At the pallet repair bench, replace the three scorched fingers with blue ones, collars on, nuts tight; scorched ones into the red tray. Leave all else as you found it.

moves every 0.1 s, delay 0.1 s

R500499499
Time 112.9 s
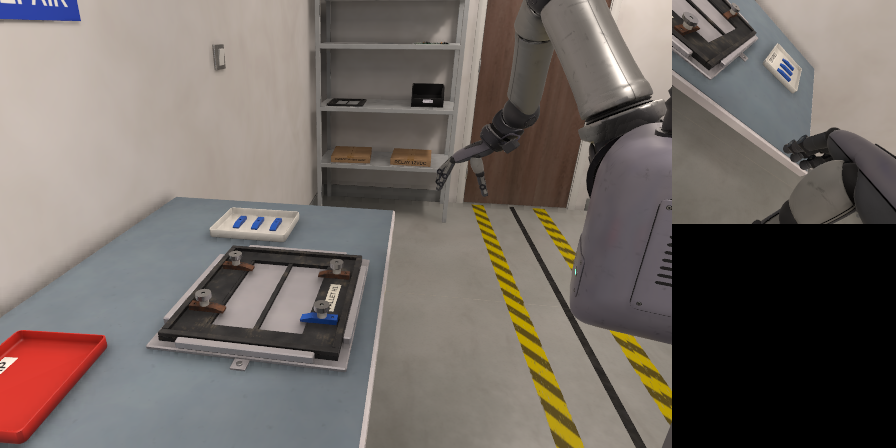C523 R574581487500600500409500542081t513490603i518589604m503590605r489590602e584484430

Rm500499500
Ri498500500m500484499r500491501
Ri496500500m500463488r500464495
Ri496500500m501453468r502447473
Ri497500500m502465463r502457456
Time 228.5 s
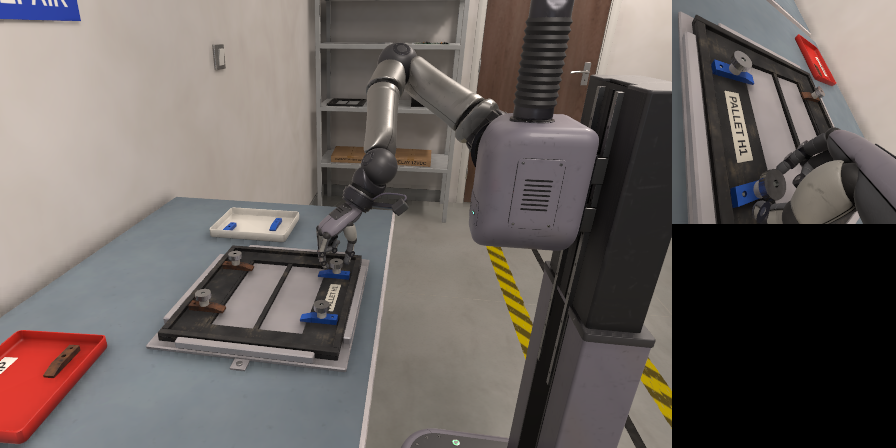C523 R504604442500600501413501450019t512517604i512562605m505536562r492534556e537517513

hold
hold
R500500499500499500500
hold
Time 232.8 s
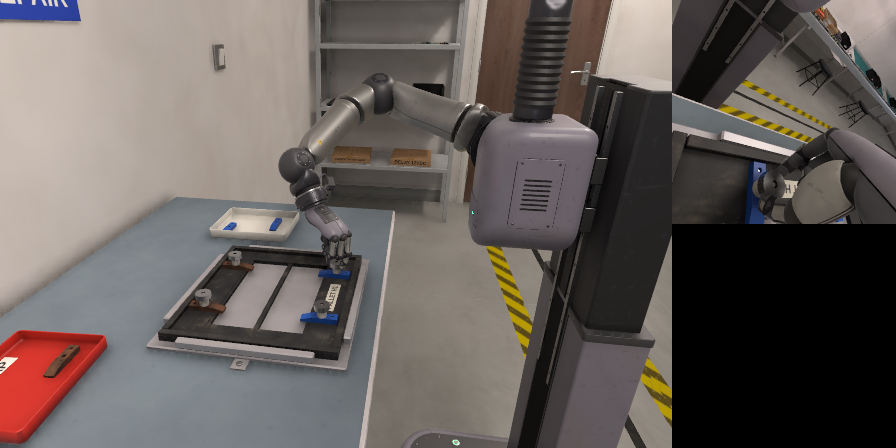C523 R504604441501600500566500425010t510524604i513555605m505537553r492536547e528533511

R501499500500532500500
R501499500500527500500
R501499500499521500500
R501499500
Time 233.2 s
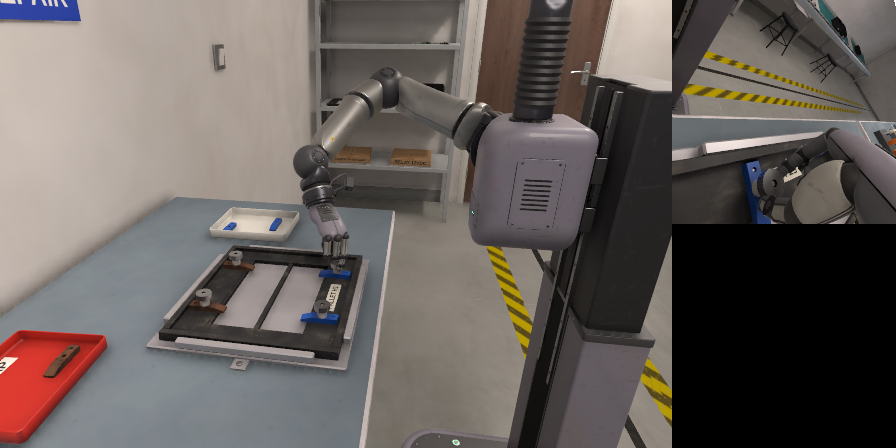C523 R504604441500600500537500407009t510524604i513555605m505537553r492537547e533530516

hold
R501499499500503501500
hold
hold
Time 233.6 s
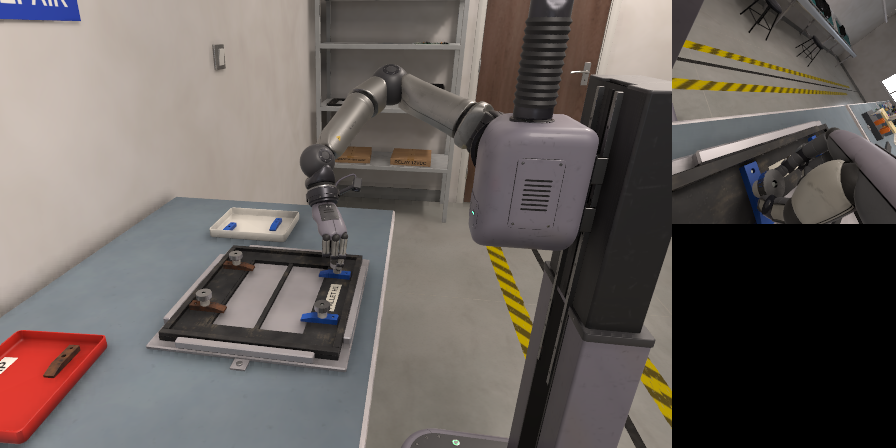C523 R504604441500600500527500404010t511524604i513555605m505537553r492537547e534529517

hold
R500499499500509500500
R500499499500518500500
R500499500500525500500t507519494
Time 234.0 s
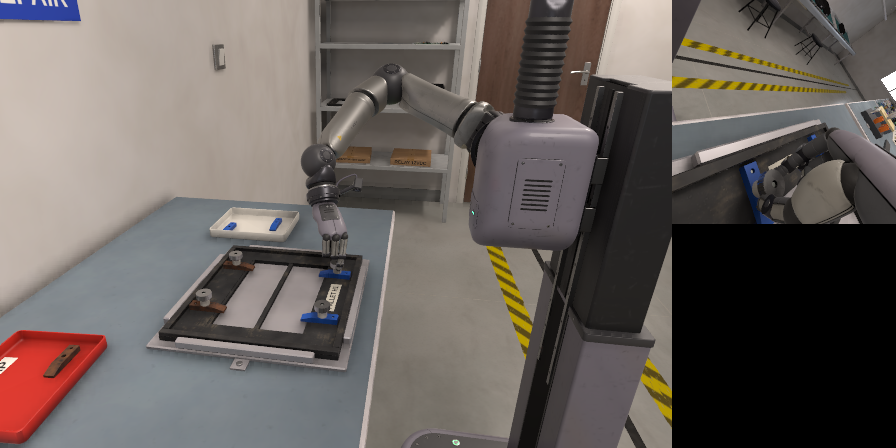C523 R504604441500600500525500403010t512524604i513555605m505537553r492537547e535528517

R500499500500526500500
R500499499500520500500
R500499499
hold
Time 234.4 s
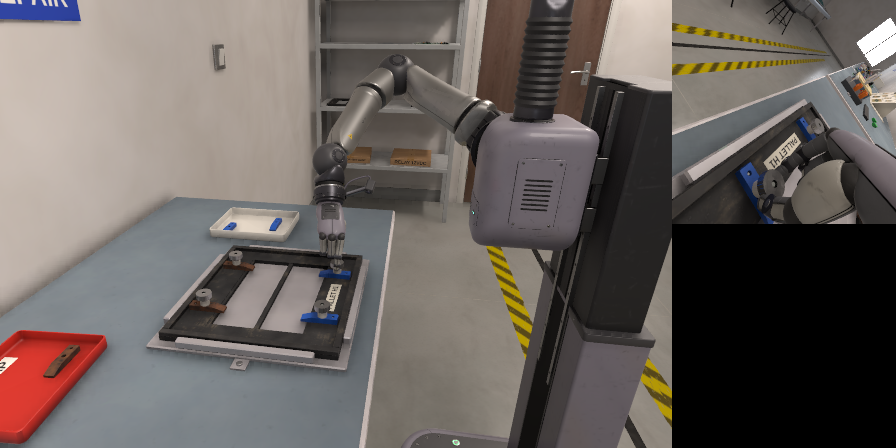C523 R504604441500600500500500400009t512524604i513555605m505537553r492537547e538523517

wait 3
Rt504510498i501492498
R501498499t501500500i500499500
Rt500499500i500501500
R501497499t500498500i500503500
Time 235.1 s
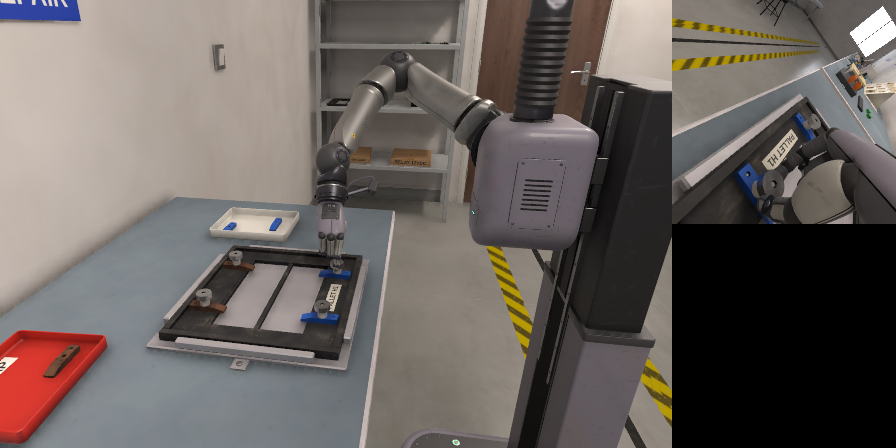C523 R504604441500600500496500400011t511523604i513555605m505537553r492537547e538522517

R500496499t500497500i500504500
R500493499t501493500i500506500m500500502r500499502
R500489499t501494500m500500505r500499504
R500485499r500499504
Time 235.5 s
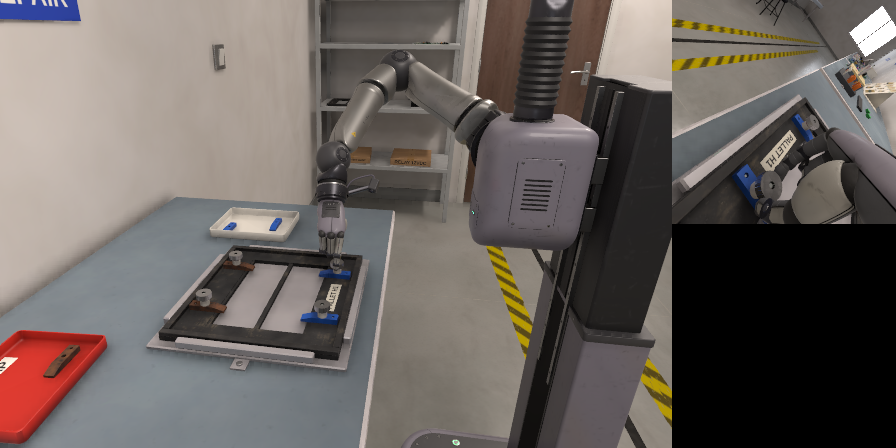C523 R504603441500600500495500400017t511519604i513560605m505537554r492536547e538521517

R501483499i499501500m500500505r500499505
R501485499m500500504r500499504
R501489499m500499504r500499504
hold
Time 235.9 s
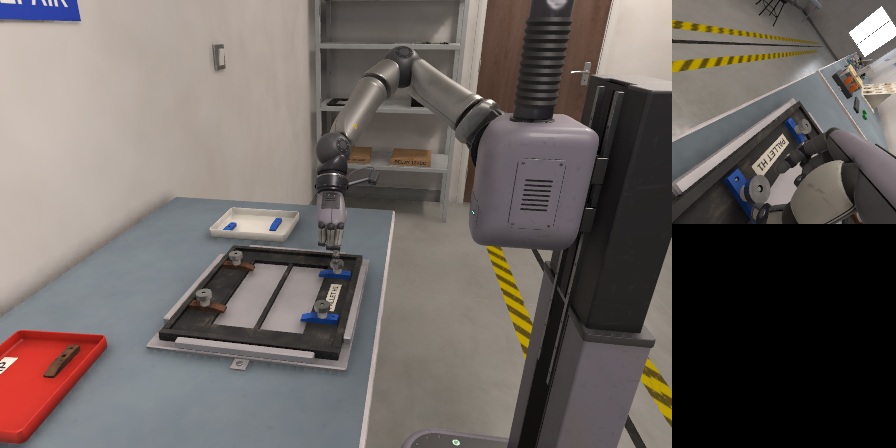C523 R504598441500600500495500400022t512515604i513563605m505537560r492535553e540519518

hold
hold
hold
B500501500
B504506500
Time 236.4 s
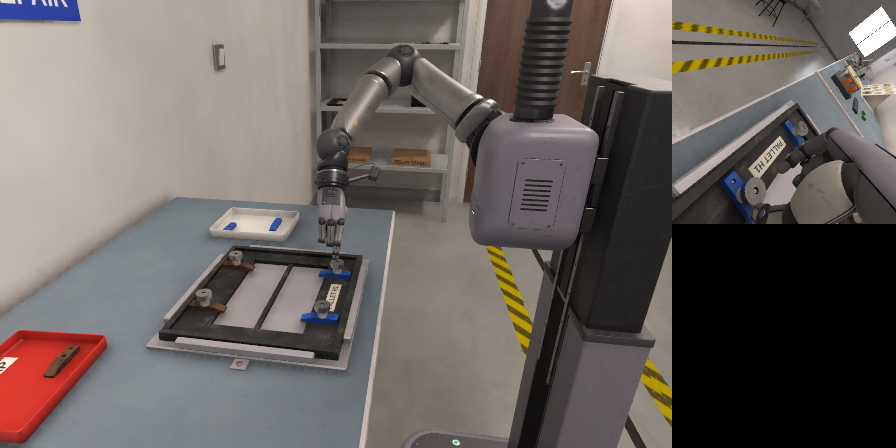C523 R505597441500600500495500400022t512515604i512563605m505536562r492534556e541519518

R500500499 B510516500
B517528500
B523539500
B528547500
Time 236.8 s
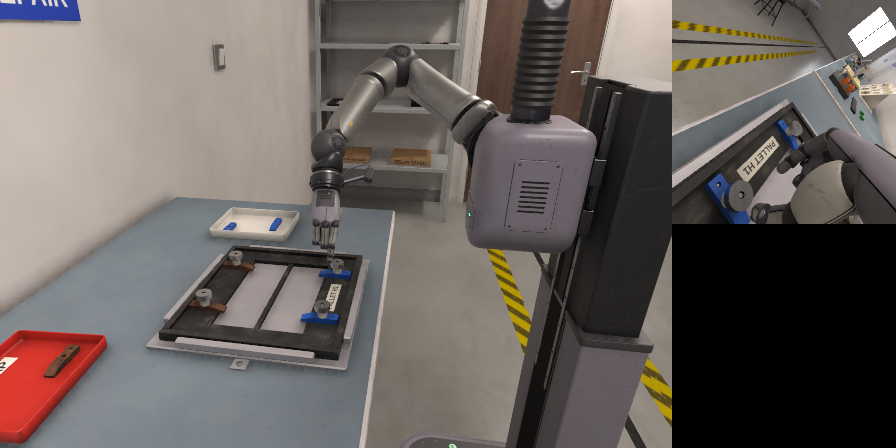C523 R500596436500600499495499400022t512515604i512563605m505536562r492534556e536519512

B532553500
B533555500
B533555500
B531552500
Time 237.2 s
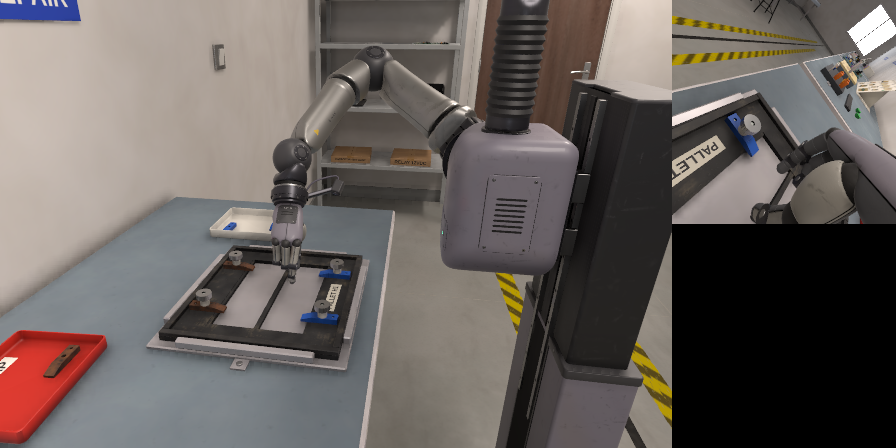C523 R484597416500600500495500400022t512515604i512563605m505536562r492534556e520519493

B528547500
B524538500
B518528500
B510517500
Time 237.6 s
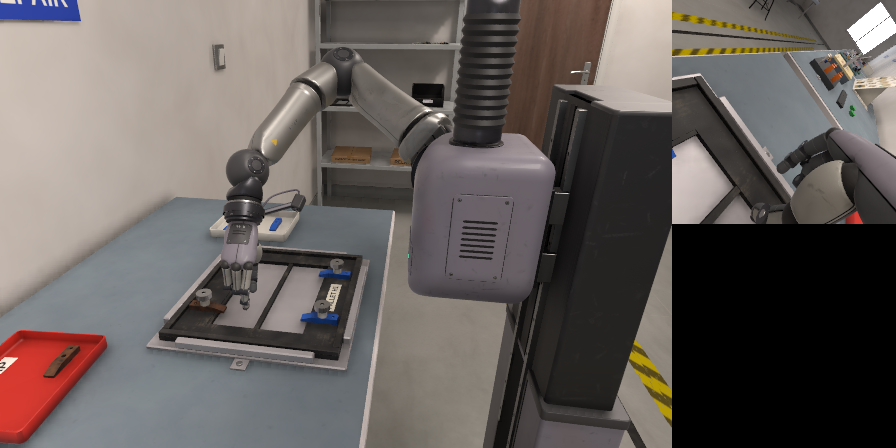C523 R469597398500600500495500400022t512515604i512563605m505536562r492534556e506519475

hold
hold
hold
hold
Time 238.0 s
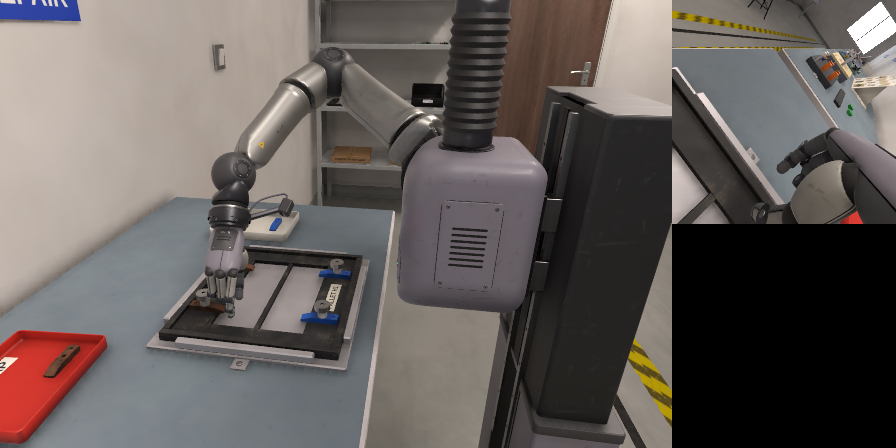C523 R466597394500600500495500400022t512515604i512563605m505536562r492534556e503519471

hold
hold
hold
hold
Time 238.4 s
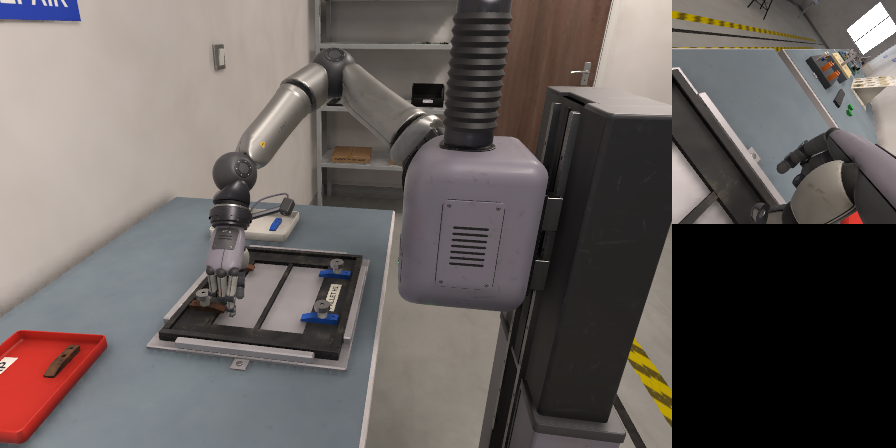C523 R466597395500600500495500400022t512515604i512563605m505536562r492534556e503519472

R495499504
R489498510
R478497521
R469497530
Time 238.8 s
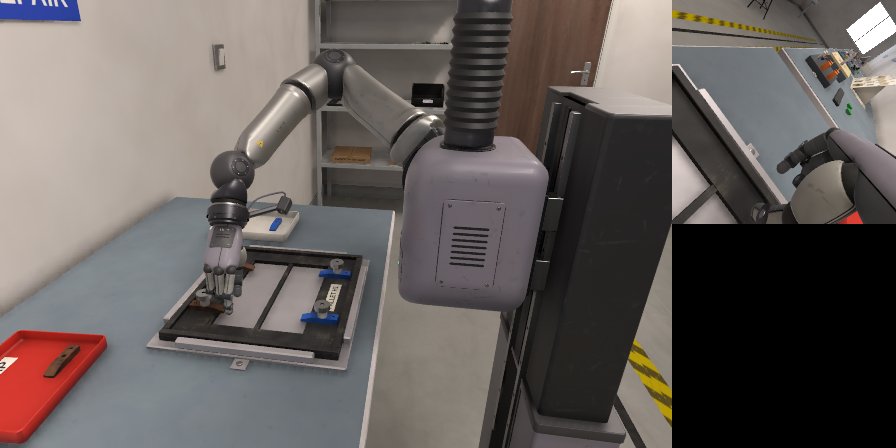C523 R464596397500600500495500400022t512515604i512563605m505536562r492534556e503519472

R462499536
R460501538
R466503532
R475504525
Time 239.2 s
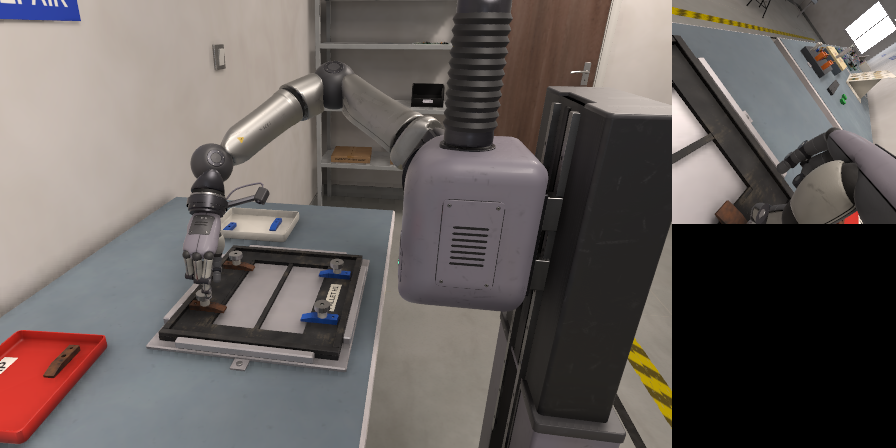C523 R452596408500600500495500400022t512515604i512563605m505536562r492534556e503525476

R486503514
hold
hold
hold
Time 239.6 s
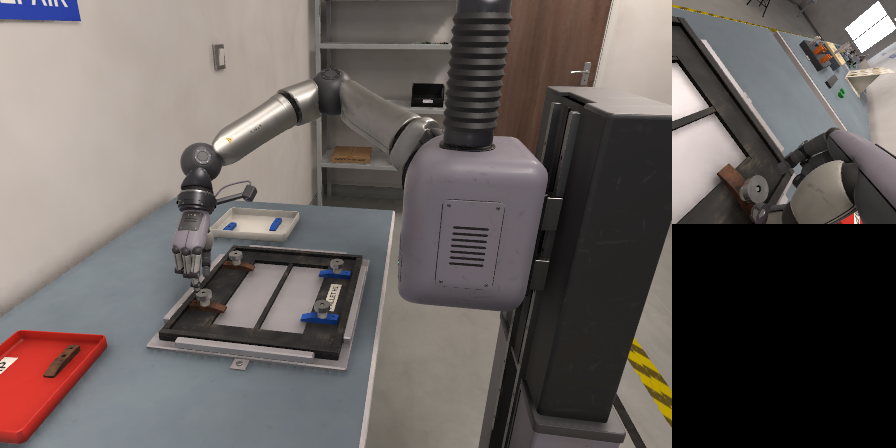C523 R447597413500600500495500400022t512515604i512563605m505536562r492534556e502528477

R500500499
hold
R500502499t501503500i501497500
R501506498t501509499i501492499m500500498r500500498
R502510498t500501500i500499500m500501500r500499500
R502514498i500502500
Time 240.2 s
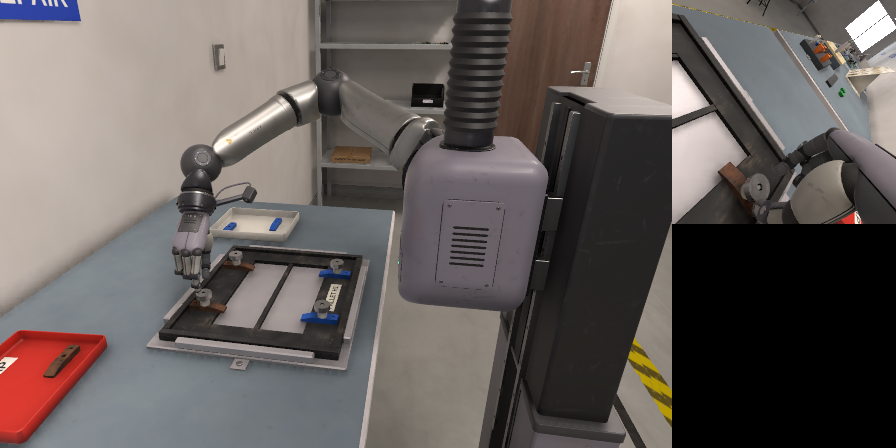C523 R447598413500600500495500400015t513520604i513558605m506536561r492534555e502528477

R501514498m500500501r500500501
R501513498
R500509499t500499500
hold
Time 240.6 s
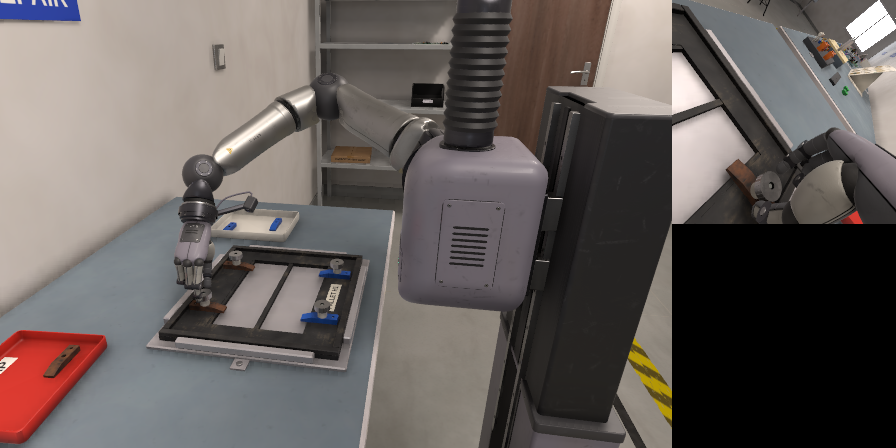C523 R448603412500600500495500400020t512517604i513562605m506536562r492534556e500530476

hold
hold
hold
R501499499500499500500t500504500i499497500
R501499499500497500500t500505500
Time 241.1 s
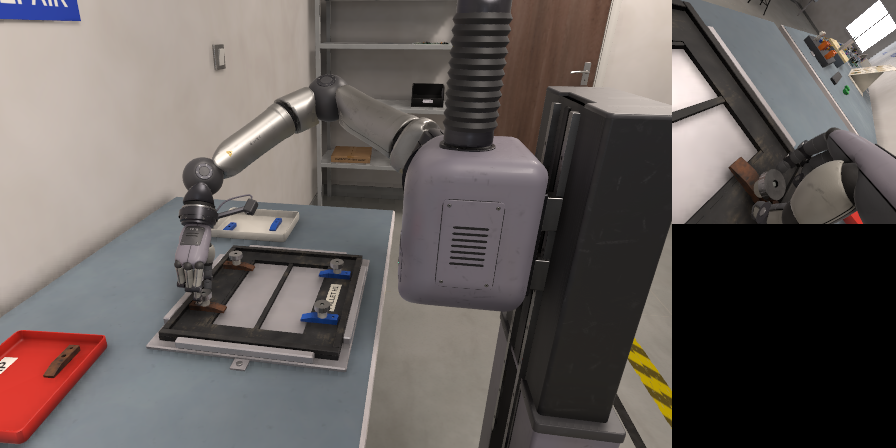C523 R447604412500600500495500400020t512517604i513562605m506536562r492534556e500531476

R501499499500496500500t500505500i500496500
R501499499500495500500t500504500i500496500
R501499498501495500500t500504500i500496500
R500499499501495500500t500504500i500501500
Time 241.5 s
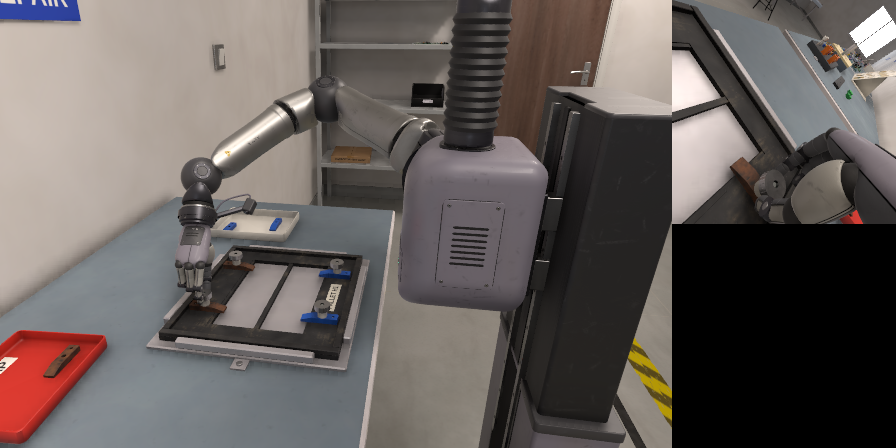C523 R448604412500600500500500400013t513522604i512558605m506536562r492534556e500532476

R500500499500493500500t500502499i500497499
R500500499500490500500t501508498i502491498m500500499r500500498
R501500499500482500500t501514496i502484496m500500497
R501499499500472500500t501515495i502484495r500500497
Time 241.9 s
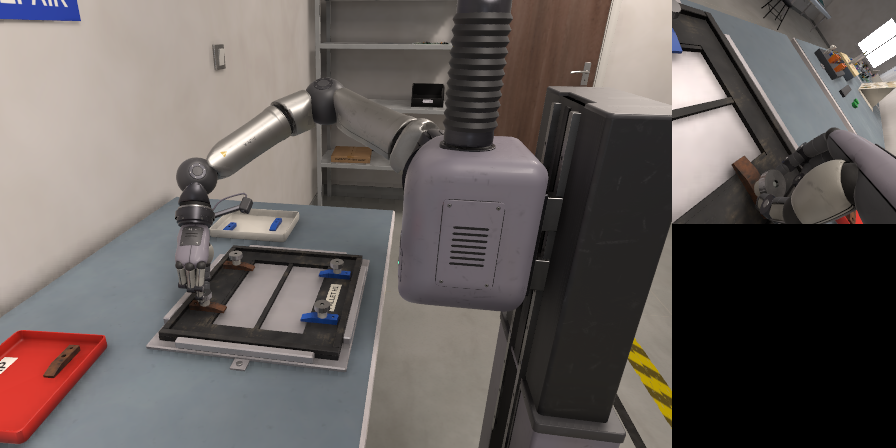C523 R448604412500600500508500400010t513524604i513557605m506536562r492534555e499532475

R501499499500457500500t501516495i502484495m500500497
R501499499500444500500m500500497r500500498
R501499499500435500500r500500498
R501499499500431500500i503484495m500500497r500500498
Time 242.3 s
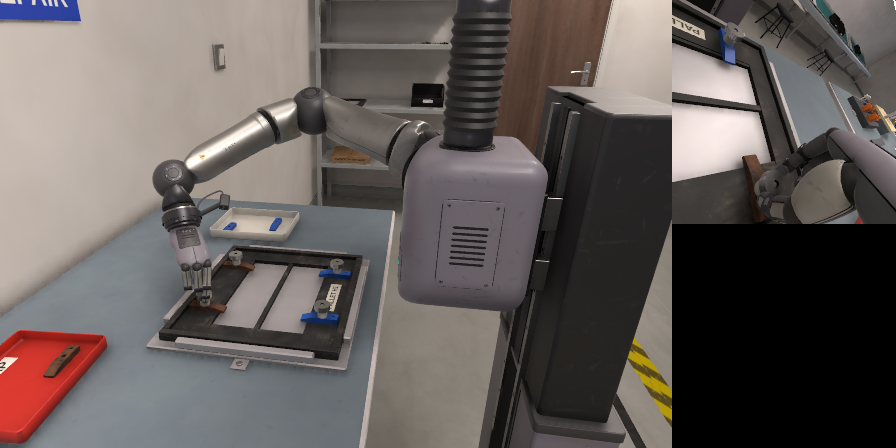C523 R447604412500600500552500415009t513525604i512556605m506536557r492534552e493536470

R501499499500430500500
R501499499500429500500m500500497r500500498
R501499499500429500500
R501499499500429499500
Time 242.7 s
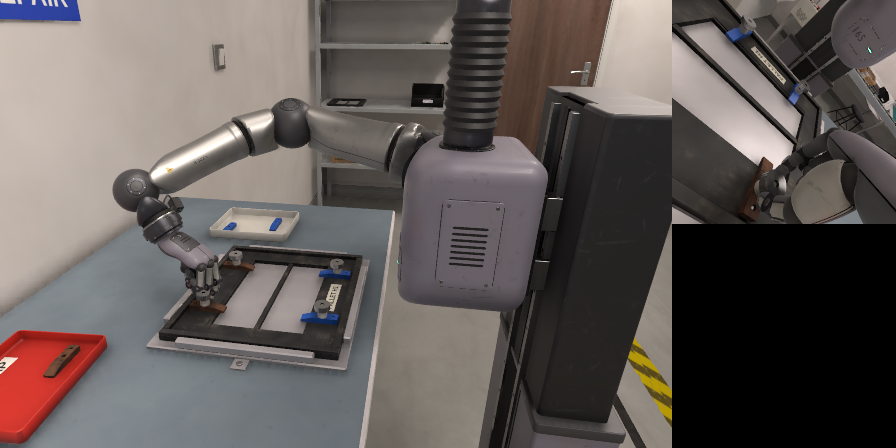C523 R447604412499600500597501475009t513525604i513556605m506536554r492534550e484540456

R501499500501429500500m500501499r500501498e492488467
R501499500501429500500e497480472
R501499500501430500500e502470476
R501499500501430500500
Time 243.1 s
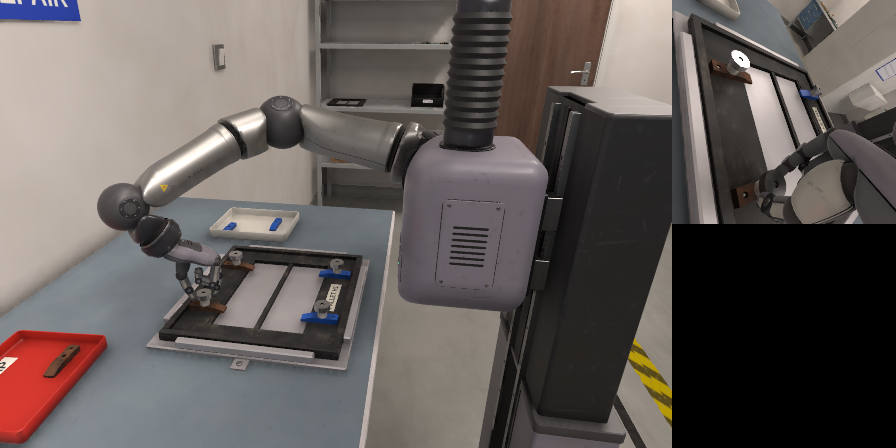C523 R447604412499600499586501550009t513525604i513556605m506537553r492535548e481537444

R501499501501430499500r499501499
R501499501500429499500
R500499501500429499500
R500499501500429500500
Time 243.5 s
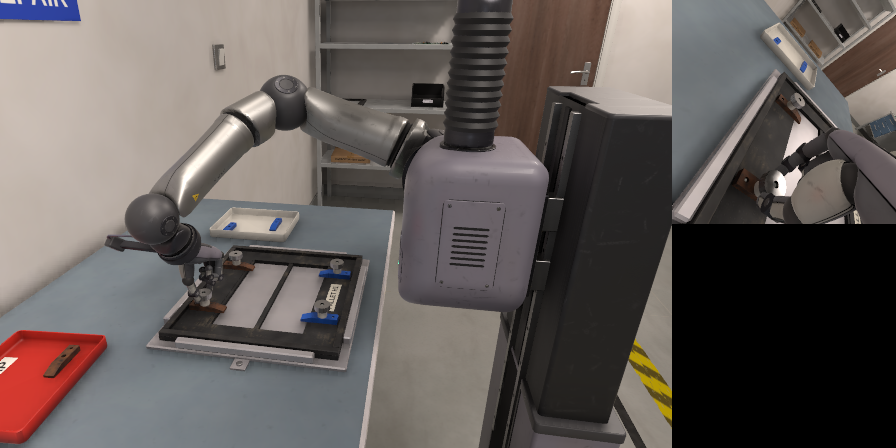C523 R448604412500600500536500593009t513524604i513556605m506537553r491536547e483528441

R500499500500429500500
R500499500500430500500
R500499500500430500500
R500499500500430500500
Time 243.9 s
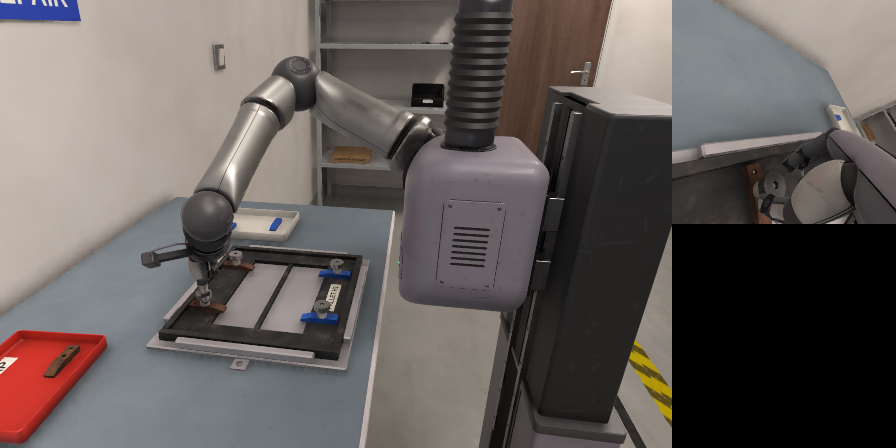C523 R448604412500600500452500588010t513524604i513555605m506537553r491536547e487521448

R500499499499429500500
R500499499499429500500
R500499499499429500500
R501499499499432500500
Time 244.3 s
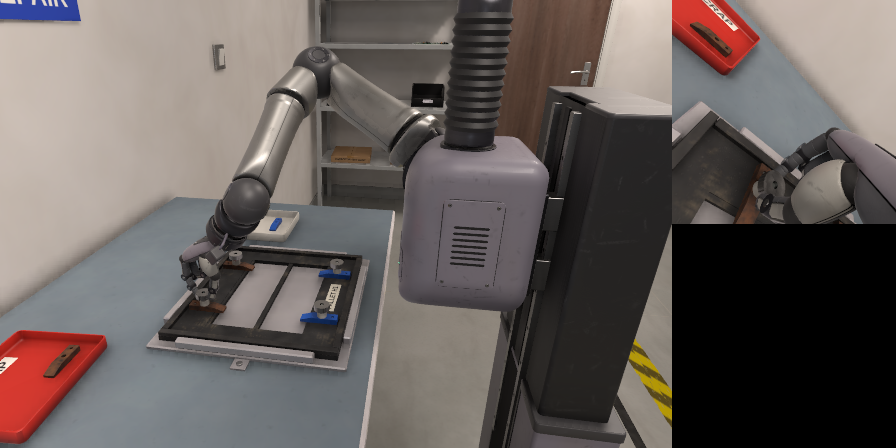C523 R448604412501600500404501529010t513524604i513555605m506537553r491536547e495518461

R501499499499445501500
R501499499500461501500
R501499499500478501500
hold
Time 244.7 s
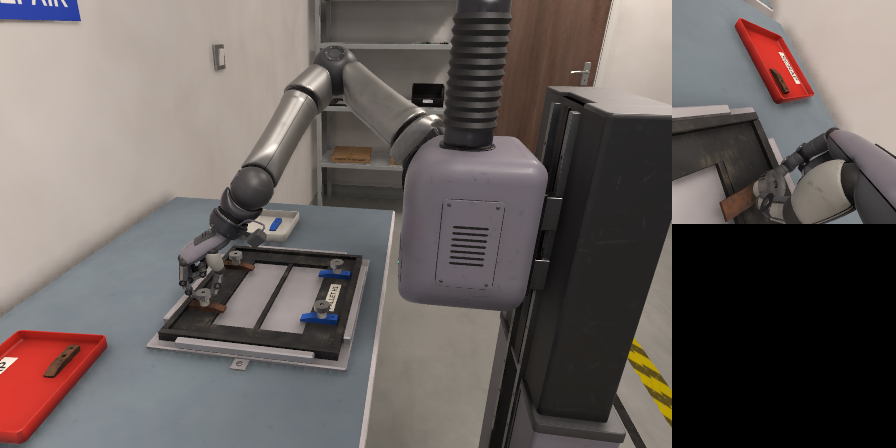C523 R448604412500600500404500471010t513524604i513555605m506537553r491536547e503518472

hold
R500499499
hold
hold
R501499499500502500500t501508498i501492498
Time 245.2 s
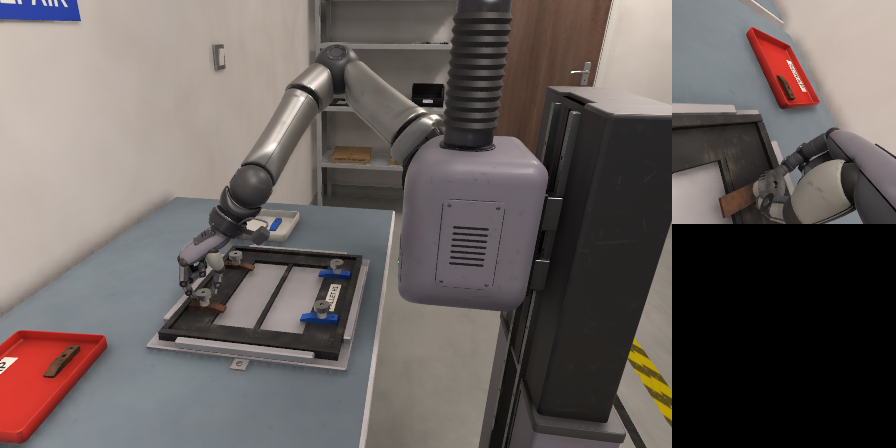C523 R448604412500600500406500466010t513524604i513555605m506537553r491536547e504517472

R501499499500504500500t500501500i500500501
R501499499500508500500t500499500i500501500
R500499499500513500500t500497500i500502500
R500500499500524500500t500496500i500503500
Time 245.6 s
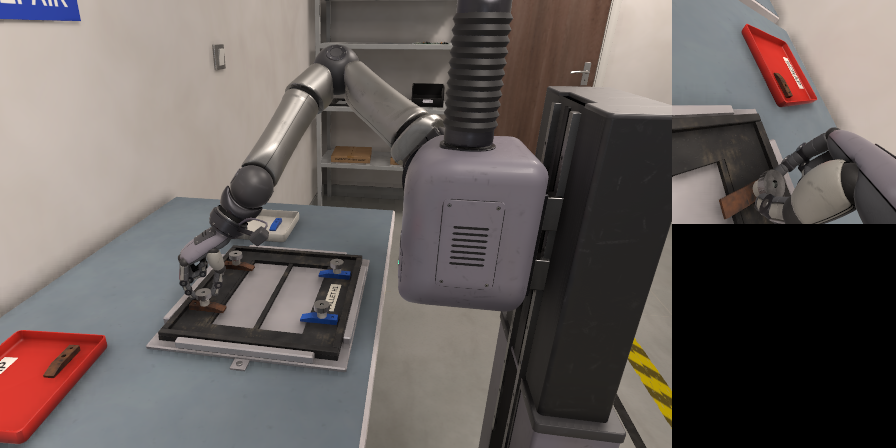C523 R448603412500600500404500471012t513523604i513558605m506537553r491536547e504517472

R500500499500536500500i500503500
R500500498500550500500t500497500m500500501r500500501e477501474
R500499498500561500500t500497500m500499505r500499504
R500499498501568500500m500500505r501498506
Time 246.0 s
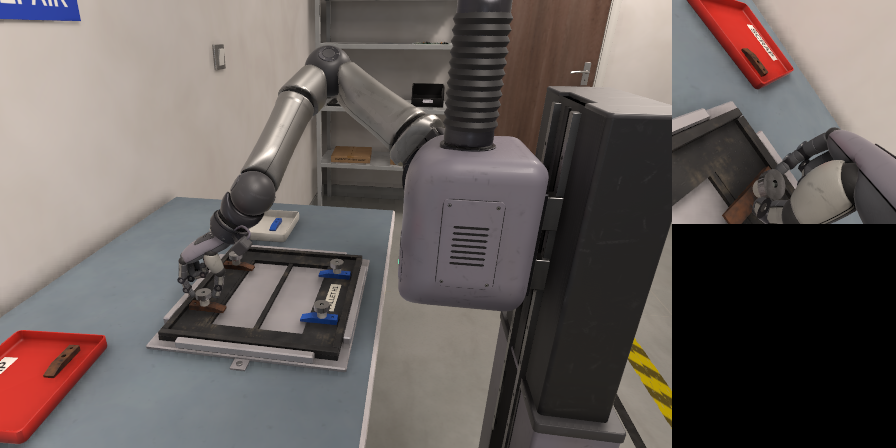C523 R448604412501600500401501511018t513519604i513561605m506537554r491536547e500518468

R500499499501571501500i500501500m500500505r501498506
R501499499501572501500m500500505r500499505
R502499499501572501500r500500503
R502499498501572500500
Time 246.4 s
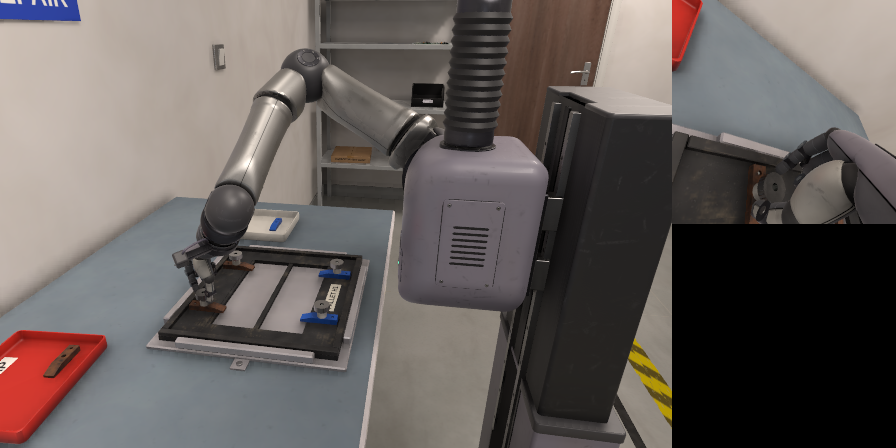C523 R447604412500600499437501577019t513517604i513562605m506537561r492533554e491518454

R502499498501572500500
R501499498500572500500
R501499499500572500500
R501499499500571500500
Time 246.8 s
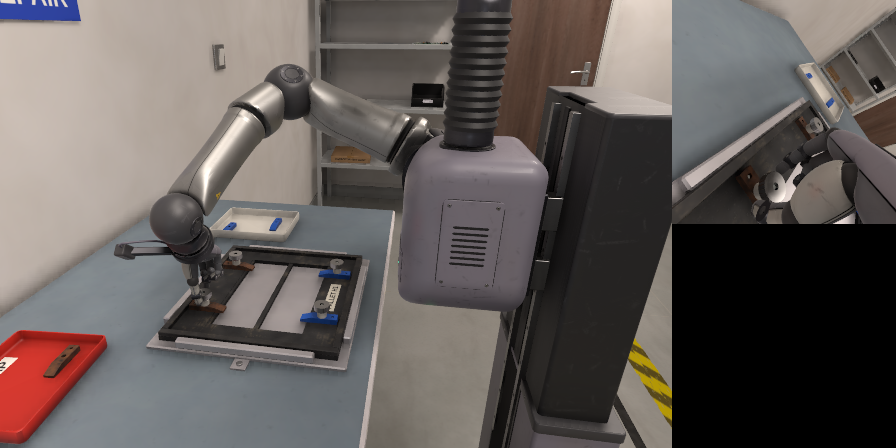C523 R447604412500600500511500599019t513517604i513562605m506537562r492534555e484524443

R501499499500571499500
R501500499500572499500
R501500499500572500500
R501500500500572500500
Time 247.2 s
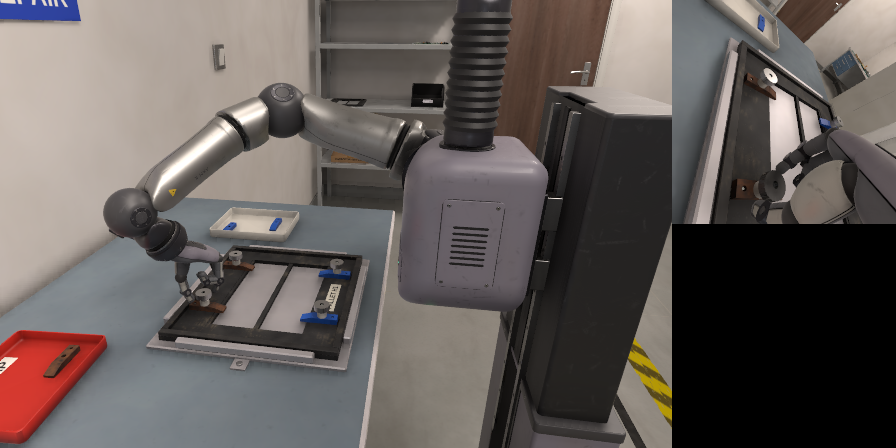C523 R447604412500600499578500562019t513517604i513562605m506537562r492534555e481531440

R501499500500572500500
R501499500500572499500
R500499500500572499500e513507543
R501499500500572499500e519509552
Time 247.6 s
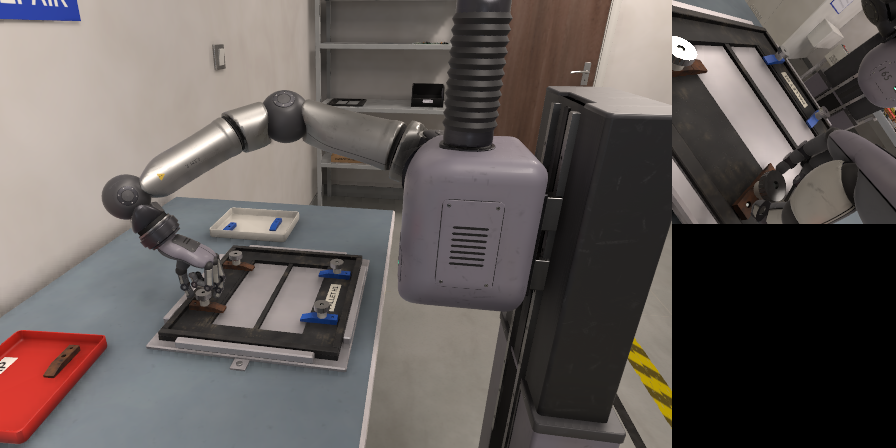C523 R448604412499600500599501488019t513517604i513562605m506537562r492534555e482535447

R501499499500572499500e526508557
R501498499500572500500
R501498499500573500500e536495552
R501498499500573500500e538492547
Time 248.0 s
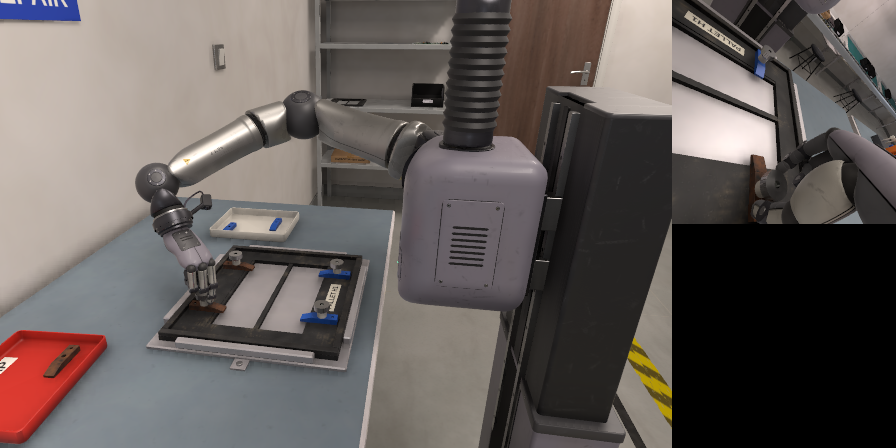C523 R447604412499600501561501421019t513517604i513562605m506537562r492534555e489537464

R501498499499570500500
R501498498498556500500
R500498498498539500500
R500498498498522500500
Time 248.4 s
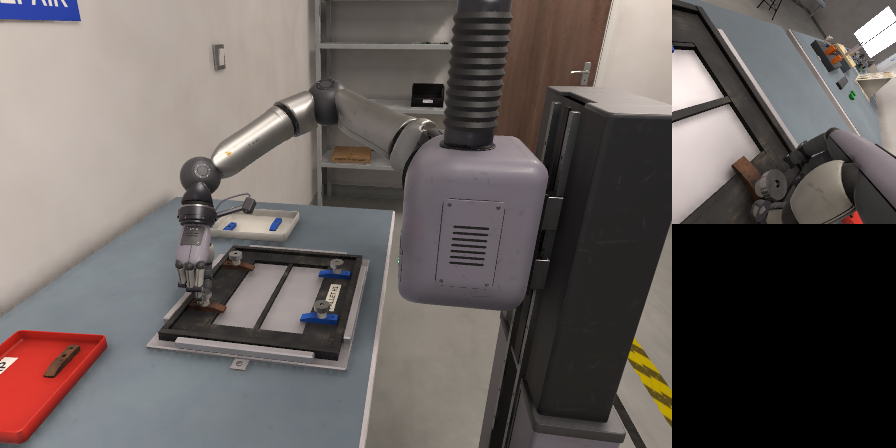C523 R448604413500600501495501400019t513517604i513562605m506537562r492534555e500533477

hold
hold
hold
hold
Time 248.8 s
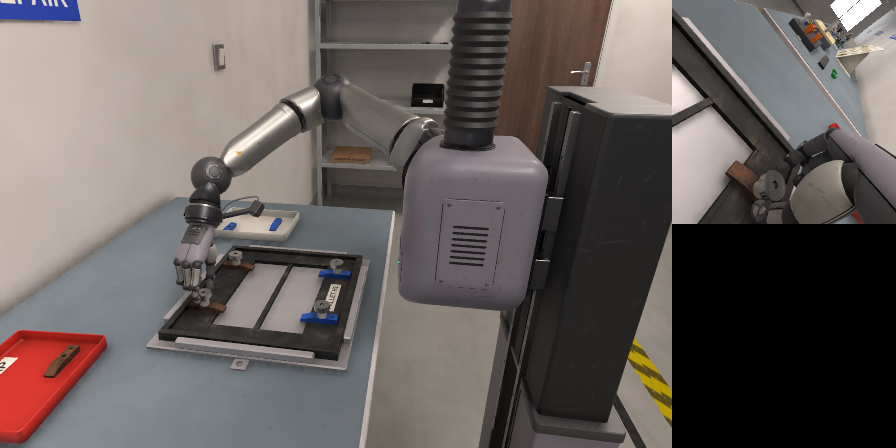C523 R448603412500600499481499402019t513517604i513562605m506537562r492534555e502531478

R500500499501499500500t500504500i500496500
R500500499501497500500t500505500i500495500
R500500499501496500500i500495500
R501500498500495500500t500504500i500495500
R501499498500493500500t499504500i499499500
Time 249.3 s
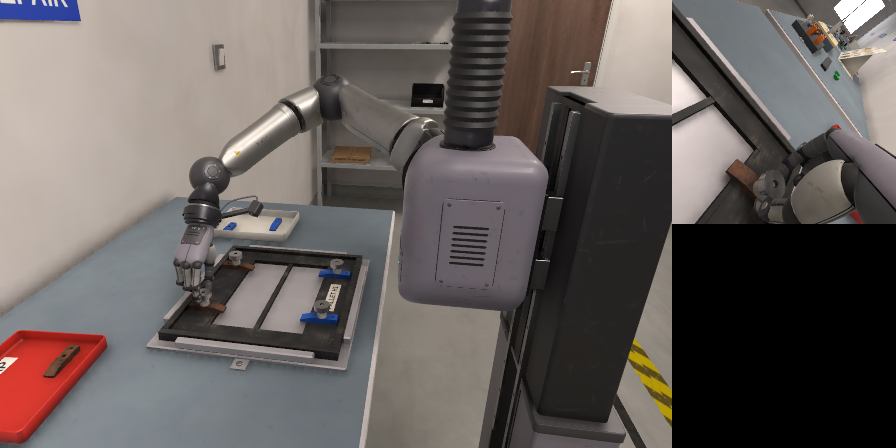C523 R447604412500600500484500401013t513522604i513558606m506537562r492534555e502531478

R501499499500489500500t499502500
R501500499500480500500t500505498i501493498
R500500499500469500500t501511497i503486496m500500498r500500498
R500500499500453500500t501516495i503481494m500500497
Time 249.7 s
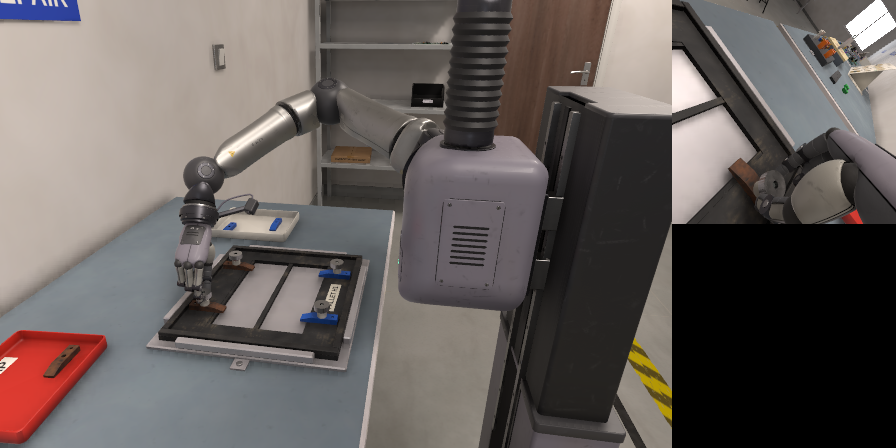C523 R448604412500600500498500400011t513523604i512557605m506537562r492534555e501533478

R500499499500441500500r500500497
R501499499500432500500m500500497
R501499499500429500500r500500498
R501499499500427500500m500500497r500500498
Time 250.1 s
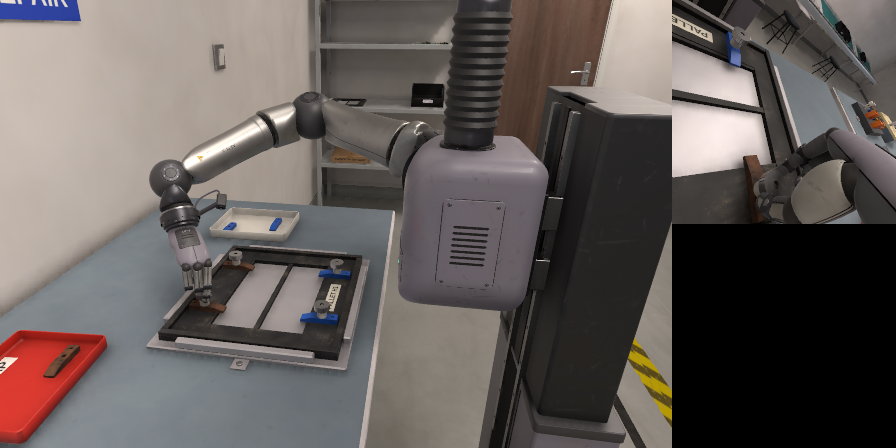C523 R447604412499600500557501418010t513524604i512556605m506537558r492534552e492539470

R501499499500427499500r500500498
R501499499500426499500
R501499499500427499500m500500498r500500498
R501499499500427500500e490487462
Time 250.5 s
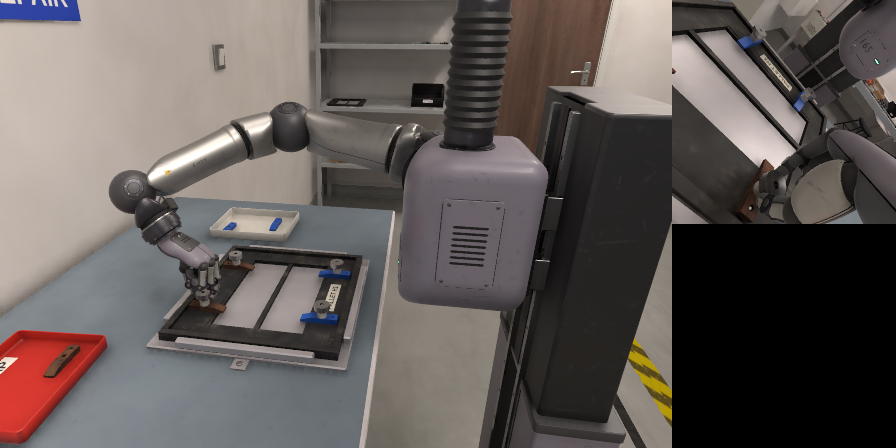C523 R447604412499600500599501485010t513524604i512555605m506537556r492534550e483541454

R501499499501427500500e495475464
R501499500501426500500m500501498r500501499
R500499500501426500500
R500499500501427499500
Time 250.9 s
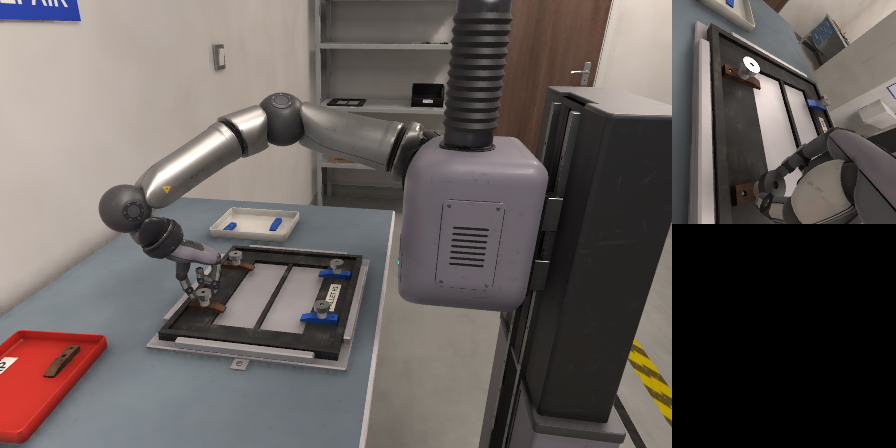C523 R448604412499600500580501560010t514524604i512555605m506537553r492534548e481536443

R500499500500427499500
R500499500500427500500r500501499
R500499500500427500500
R501499500500427500500
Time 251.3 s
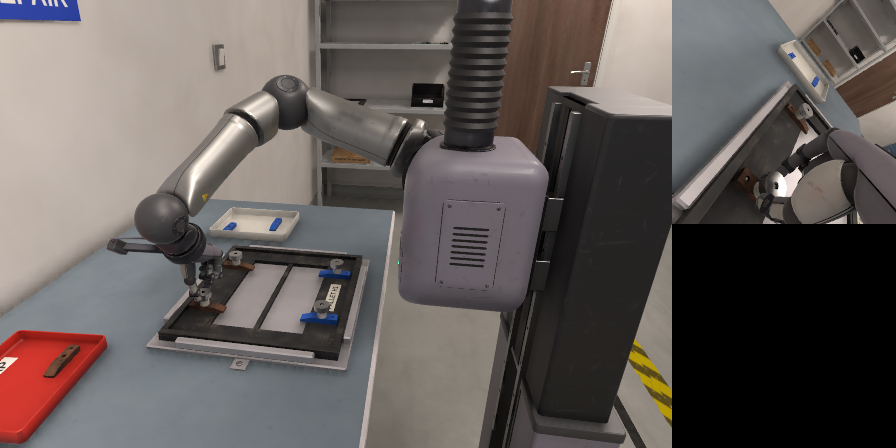C523 R447604412500600499512501599010t513523604i512555605m506538553r492535547e483528443

R500499499501427500500
R500499499500427500500
R501499499500427500500
R501499499500427500500
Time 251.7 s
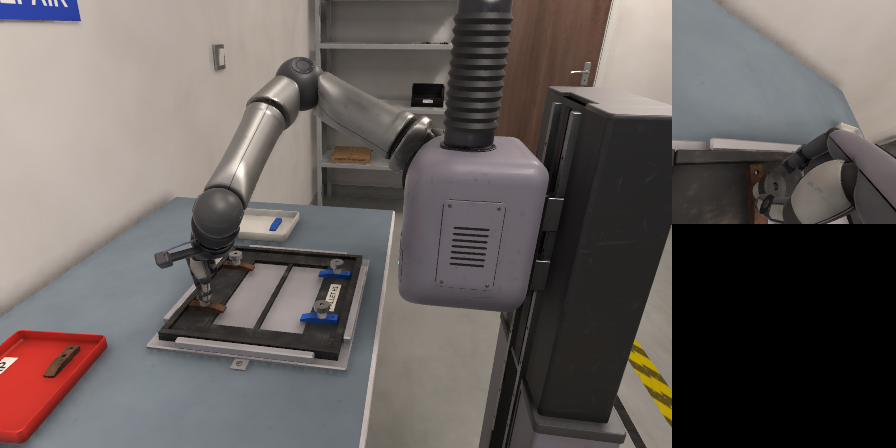C523 R447603412500600500437501578011t513523604i513554605m506538553r492536547e488522452

R501499499500426500500
R501499499500426501500
R501499499500429501500
R501499499500443501500
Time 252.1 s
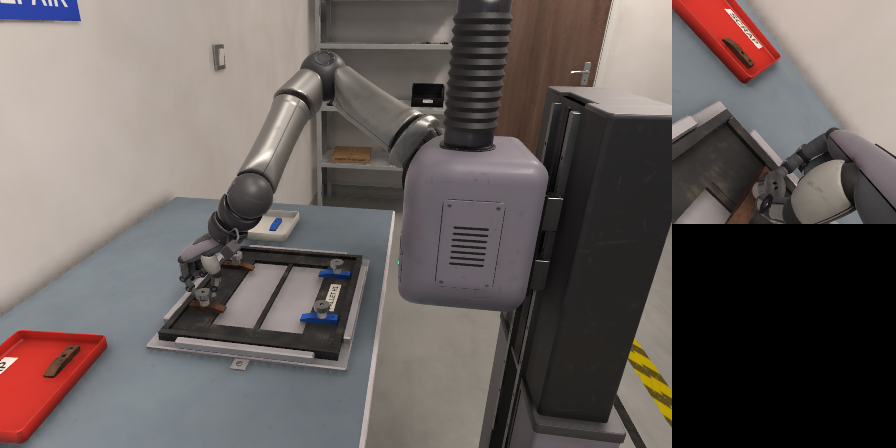C523 R447603412501600500400501508011t513523604i513555605m506538553r492536547e498520467

R501499499500460501500
R500499499500478501500
hold
hold
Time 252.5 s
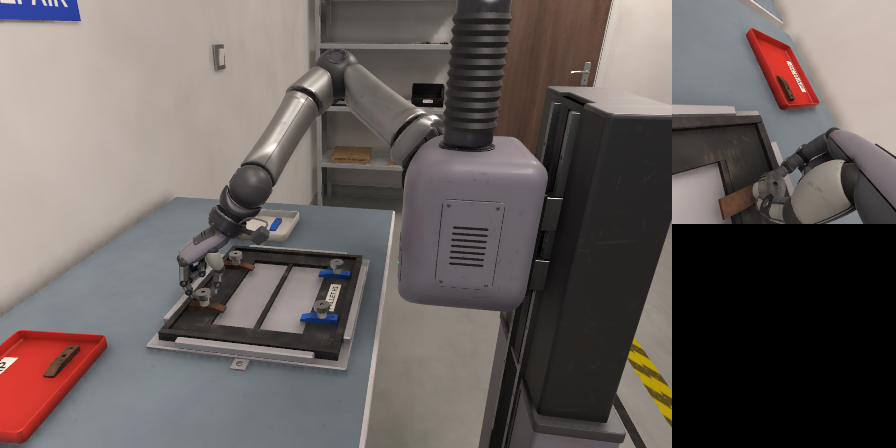C523 R447603412500600500406500465010t513523604i513555605m506538553r492536547e504519474

hold
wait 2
R501499499500502500500t500508498i501492498
R501499499500504500500t499500500i500500501
R501499499500508500500t500498500i500501500
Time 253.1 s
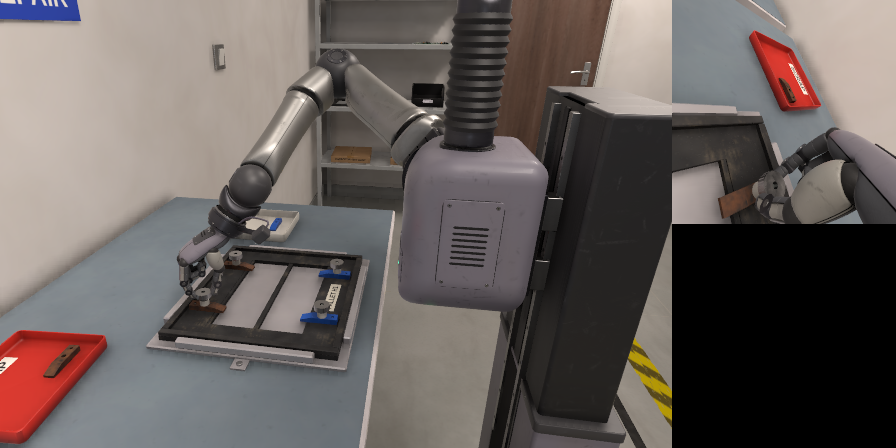C523 R447603412500600500407500464011t513523604i513555605m506538553r492536547e504519474

R500500500500514500500t500497500i500502500e496505499
R500500499500524500500t500496500i500503499
R500500499500536500500t500496500i500505500m500499502r500499502
R500499499500550500500i500504500m500499506r500499504
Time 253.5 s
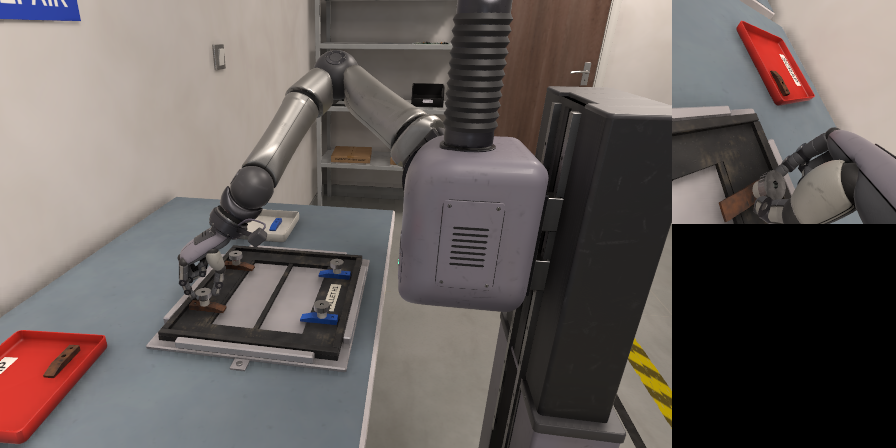C523 R448603412500600500403500477015t513520604i512558605m506538553r492536547e503520473

R500499498500561500500m500498506r500498505
R500499498501568500500m499499506r500499505e467501455
R500499499501572500500m499500504r500499504
R501499499501573500500r500500503
